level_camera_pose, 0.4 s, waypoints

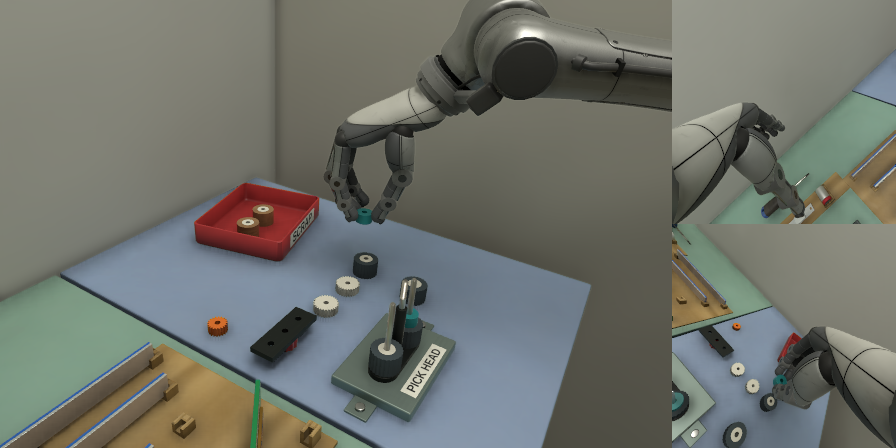R 49 266 531, -2 100 1, -96 -2 27, 13, tips 16 36 134, 24 65 135, 7 66 136, -11 60 132. L -327 119 156, 0 100 0, 74 0 -68, 104, tips 9 10 133, 25 -112 135, 6 -113 135, -11 -113 131. Base. Camera 1220, 3 48 88, 100 -5 0
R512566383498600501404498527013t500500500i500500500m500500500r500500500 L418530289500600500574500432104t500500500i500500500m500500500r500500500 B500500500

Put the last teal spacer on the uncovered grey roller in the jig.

R516558346499600500401499512000t500502499i500498499m499500500
